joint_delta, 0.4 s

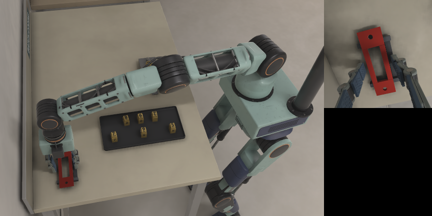R joints -11 73 -27 38 27 72 -89, 722 25 31, 0 0 -100, -99 12 0, 58. Torso joints 391. Base. Camera 683 683 1134, -25 -56 -79, -94 34 6

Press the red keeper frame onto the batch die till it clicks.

R500500500500500500500458 B500500500
